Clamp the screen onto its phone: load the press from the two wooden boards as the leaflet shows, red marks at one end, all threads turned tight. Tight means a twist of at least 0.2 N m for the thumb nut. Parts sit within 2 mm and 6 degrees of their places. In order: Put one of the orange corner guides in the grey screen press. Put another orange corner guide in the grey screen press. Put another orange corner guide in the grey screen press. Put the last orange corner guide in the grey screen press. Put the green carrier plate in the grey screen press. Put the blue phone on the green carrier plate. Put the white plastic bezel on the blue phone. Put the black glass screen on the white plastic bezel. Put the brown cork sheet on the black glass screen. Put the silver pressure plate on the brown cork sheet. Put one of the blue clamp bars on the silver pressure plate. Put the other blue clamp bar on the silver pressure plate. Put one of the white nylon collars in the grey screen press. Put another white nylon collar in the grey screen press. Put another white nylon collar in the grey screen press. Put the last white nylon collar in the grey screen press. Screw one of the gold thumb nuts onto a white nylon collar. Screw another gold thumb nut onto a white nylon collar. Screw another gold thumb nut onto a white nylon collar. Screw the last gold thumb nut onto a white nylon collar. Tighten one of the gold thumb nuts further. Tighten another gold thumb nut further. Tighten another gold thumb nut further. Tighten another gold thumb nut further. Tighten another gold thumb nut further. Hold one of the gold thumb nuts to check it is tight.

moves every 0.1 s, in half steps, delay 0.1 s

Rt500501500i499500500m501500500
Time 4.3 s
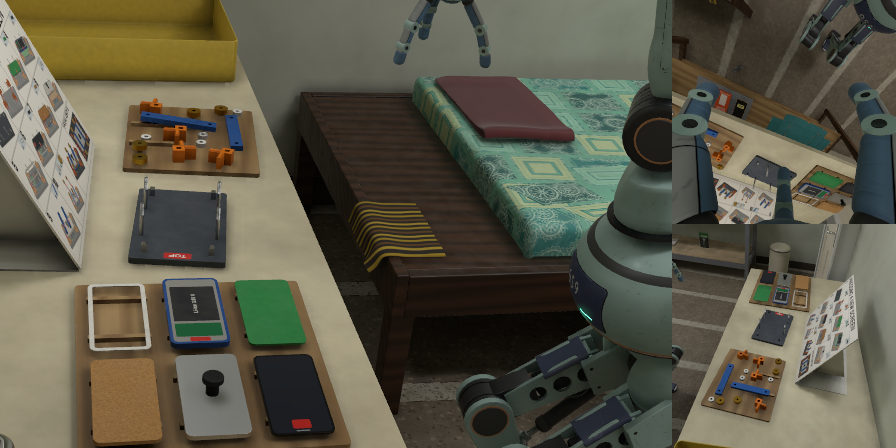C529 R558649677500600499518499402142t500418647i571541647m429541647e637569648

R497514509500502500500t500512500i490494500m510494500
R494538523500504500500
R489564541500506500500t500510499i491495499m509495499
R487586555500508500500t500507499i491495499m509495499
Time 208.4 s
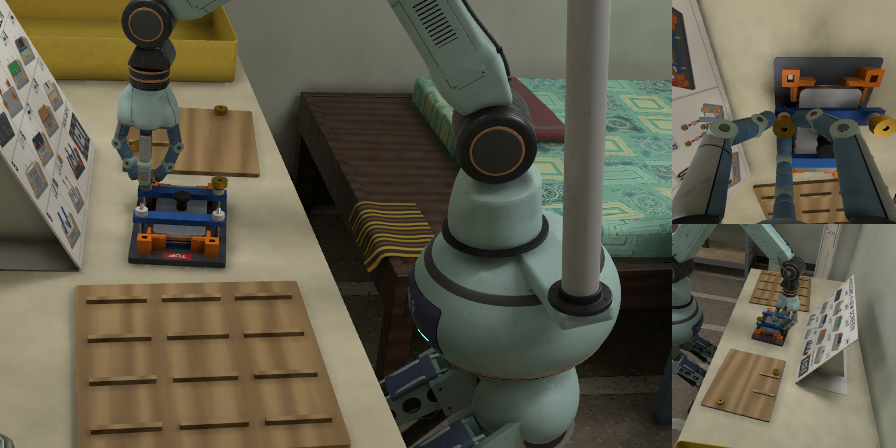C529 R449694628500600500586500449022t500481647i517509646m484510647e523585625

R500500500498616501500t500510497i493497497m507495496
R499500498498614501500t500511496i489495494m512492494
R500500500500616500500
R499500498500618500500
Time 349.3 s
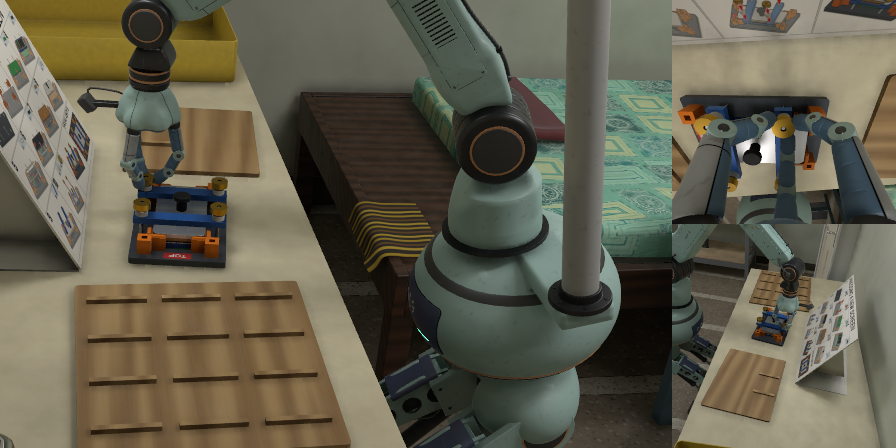C529 R449694629500600500542500591019t500482646i514511646m489513646e523585625

Rt501511495i486495494m509485493
Rt500504498i495499498m503495498
R499498498t500499500i501501500m499500500
Rt500497500i502502500m497501500
Rt500495500i503503500m495501500
Rt500483500i515508500m482506500
Rt500482500i518508500m476507499
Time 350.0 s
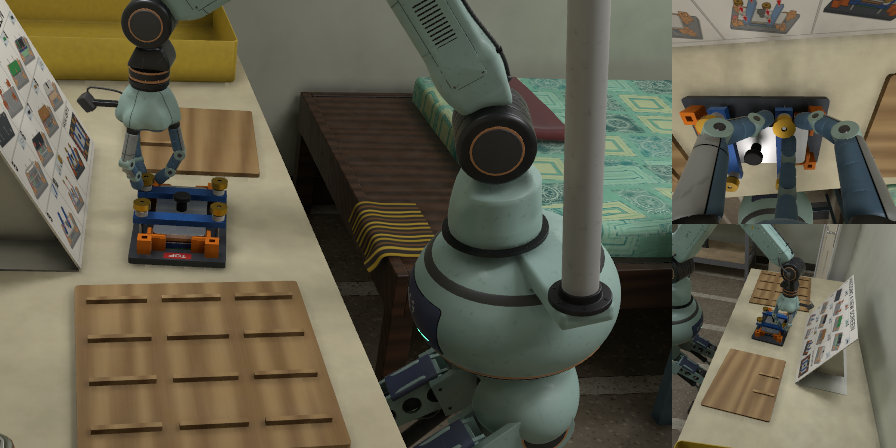C529 R449694628500600500543500590028t500477646i517513647m485515646e523585625

Rm483505500
Ri508502500m492502500
Rm499500500
hold
hold
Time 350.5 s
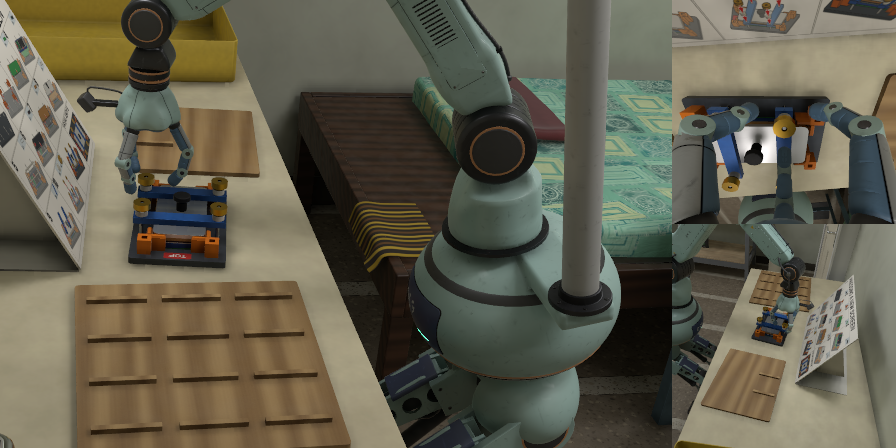C529 R449694628500600500543500590063t500460646i534520647m465521646e523585625

R500494500
R503474501
R506450501
R517426500
R532414500
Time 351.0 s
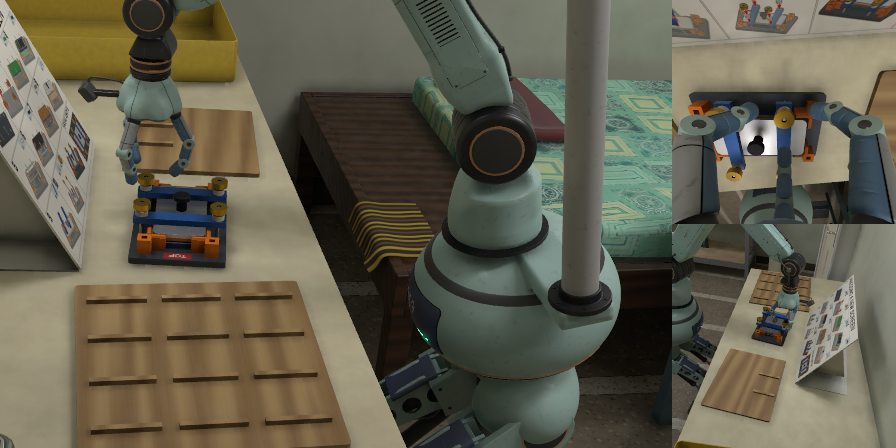C529 R450688629500600500543500590063t500460646i534520647m466521646e526583625

R542408501
R543412500
R539426500
R529446500
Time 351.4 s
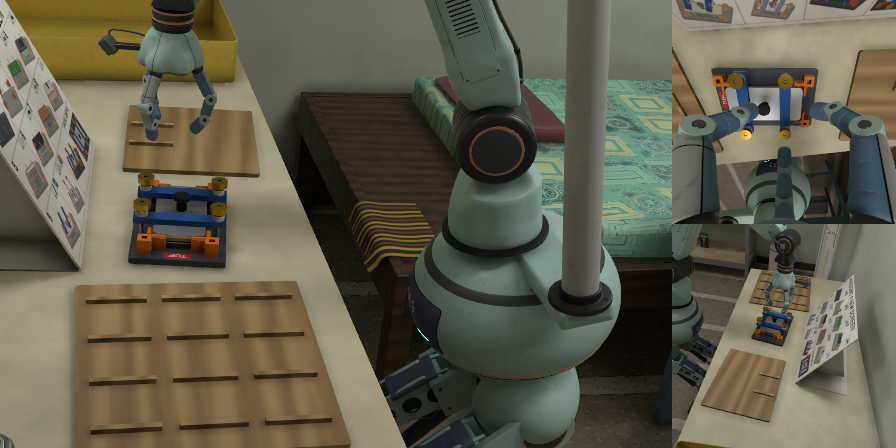C529 R458669628500600500543500590063t500460646i534520647m466521646e539576624

R514472500
hold
hold
hold
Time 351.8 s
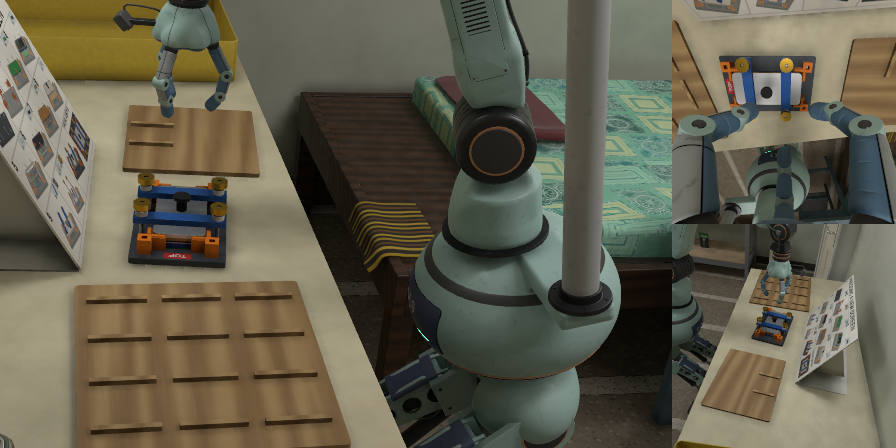C529 R462662628500600500543500590063t500460646i534520647m466521646e545574624

hold
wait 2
R500502500
hold
hold
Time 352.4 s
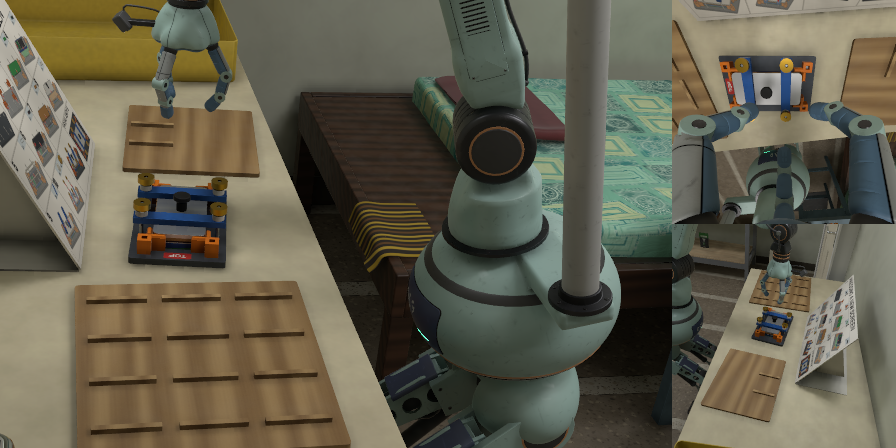C529 R462662628500600500543500590063t500460646i534520647m466521646e544574624

hold
R490520482500474500500t500512500i490494500m510494500
R482540464500446500500
R475554452500430500500t500512500i489494500m510494500
R473560446500422500500t500504499i495497498m504497499
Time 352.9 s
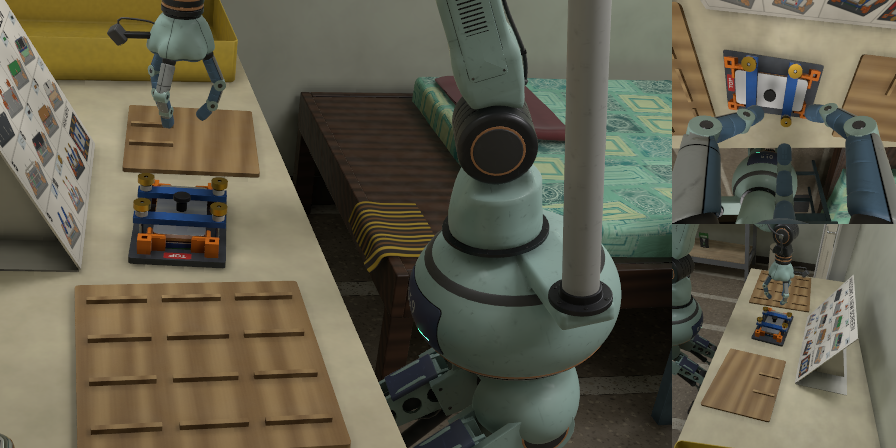C529 R460666624500600500524500597047t500469647i528516647m472517646e541575623

R471566443500416500500t500514495i482490492m517490493
R472562444500420500500t500503499i495497499m504497499
R476560451498430501500t500513495i484491493m515491493
R482552464498444501500t500495502i506503503m495503503
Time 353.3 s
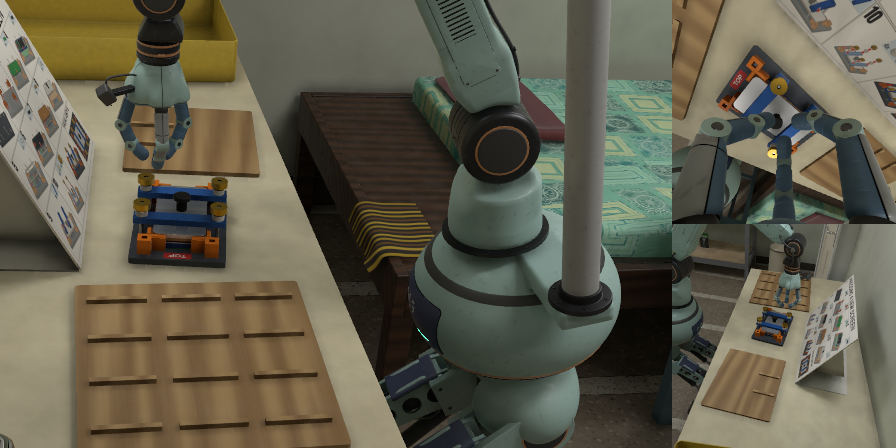C529 R454680613501600501464500593020t500481644i514508643m484509643e531580620

R491530480498468501500t500494503i508505504m494504504
Rm491505505
Ri505503502
hold
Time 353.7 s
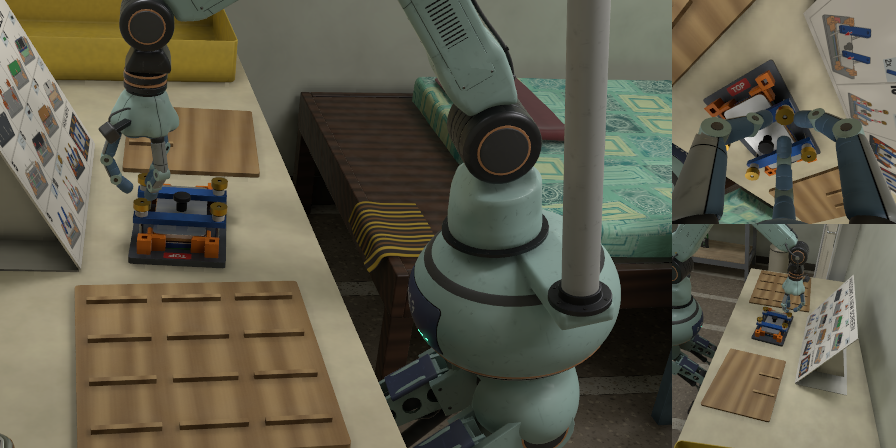C529 R451687607501600500440500580030t500477646i520511646m480512646e526583618

R500504500
R501522502
R501538502
R500536500
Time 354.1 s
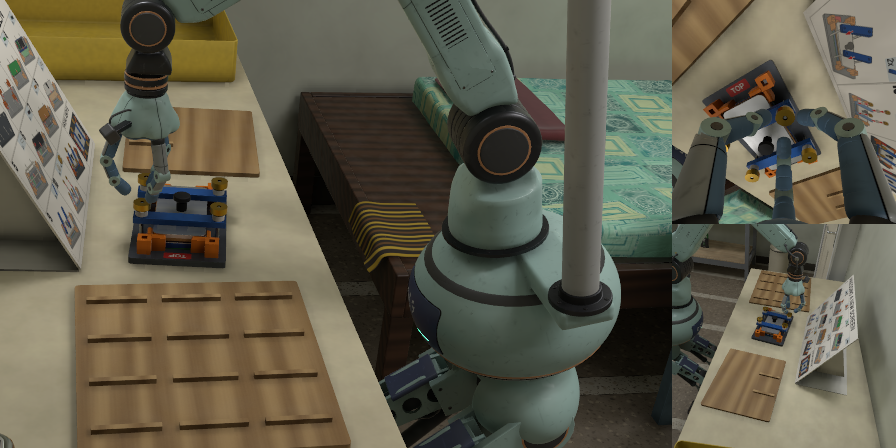C529 R451689607500600500441501580032t500476647i521512647m479512647e526583618

R500524500
hold
R500502500
hold
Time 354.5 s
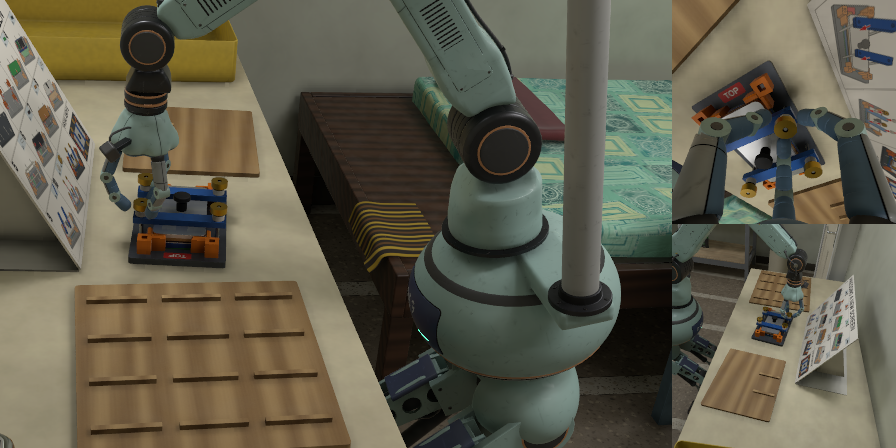C529 R451694608501600500441501581032t500476647i521512647m479512647e524585618

hold
R498500501
hold
R499500503
hold
R500500500
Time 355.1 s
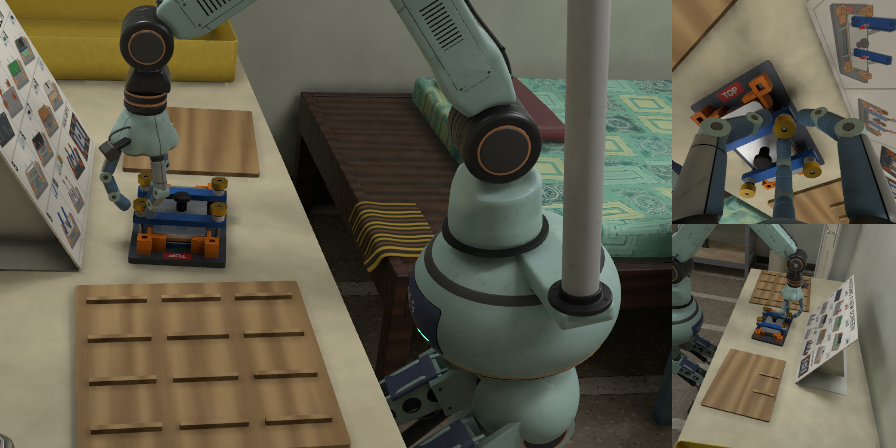C529 R451695608500600500441501581032t500476647i521512647m479512647e523585618

hold
Rt500505500i496497500m504498500
hold
Rt500505500i496498500m505497500
Rt500505500i495498500m505497500
Rt500501500i495498500m505497500
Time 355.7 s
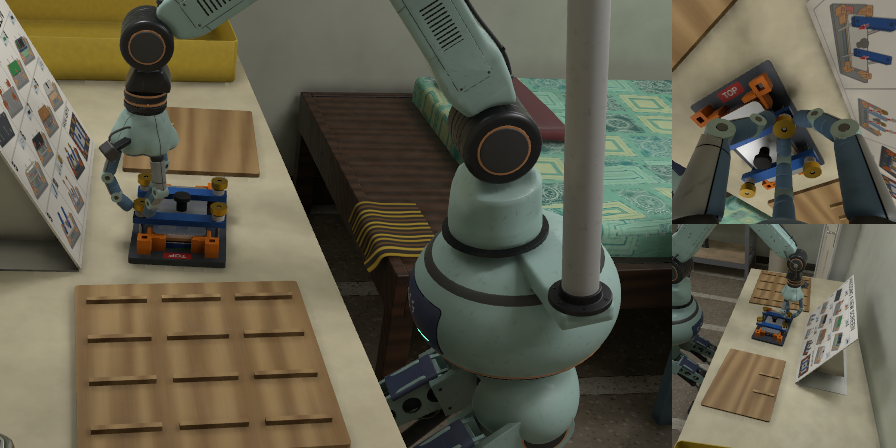C529 R451695608500600500441501581024t500480647i518510647m483510647e523585618

Rt500503499i497498499m503498499
Rt500508496i490494494m510494494
Rt500514493i484491490m516491490
Rt500515492i482490489m518490489
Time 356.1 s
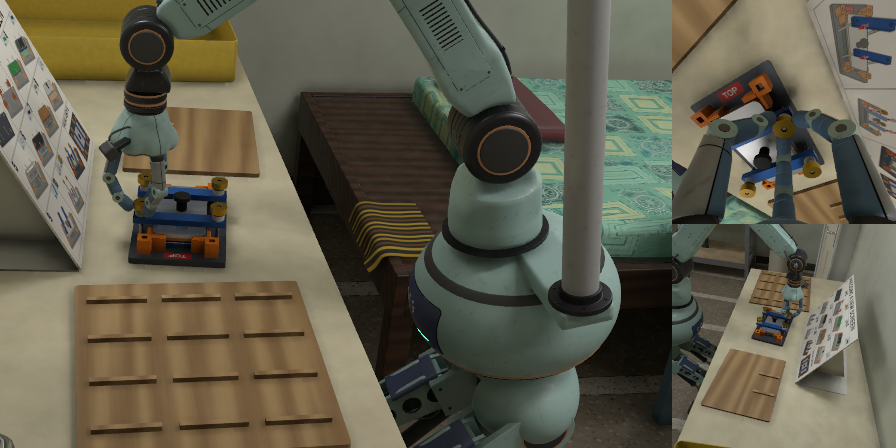C529 R451695608500600500441501581020t500482647i516509647m485509647e523585618

Rt500514493i483491490
Rm517490490
Rt500513494
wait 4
R501498502
hold
hold
R501498502500516500500
R501498502500530500500
R501498502500536500500
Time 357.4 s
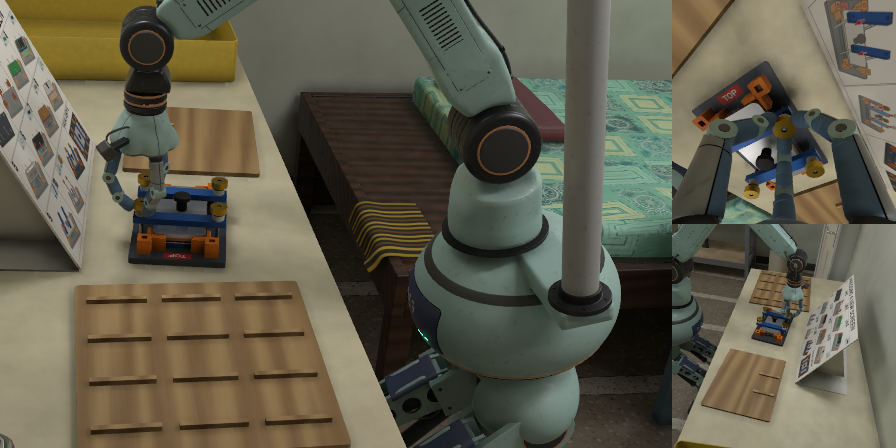C529 R451695608500600500447501585019t500482646i516507646m486509646e523585618

R500498500501536502500i481494491m515488490
R500498500501534502500
R500498500500532500500i479497490
R500498500500530500500m513485490
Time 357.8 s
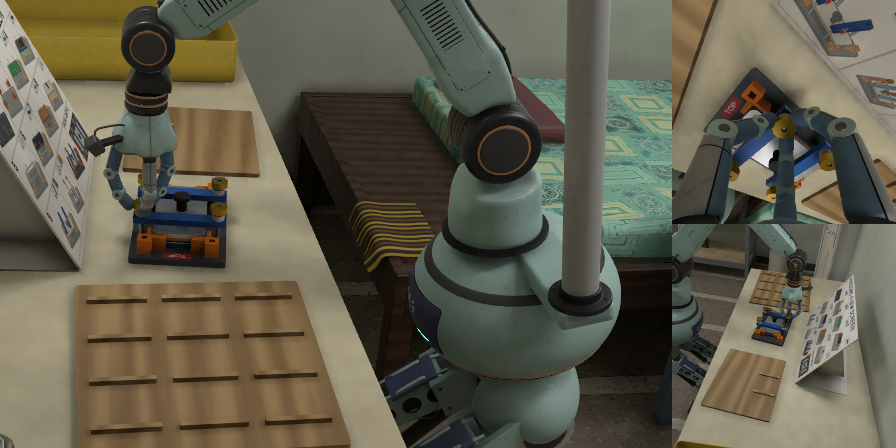C529 R451695608500600500471500596019t500483646i518506646m488511646e524585618

R500498500500526500500
R500498500500522500500m511483491
R500498500500520500500
R500498500500516500500i480497491m509481491
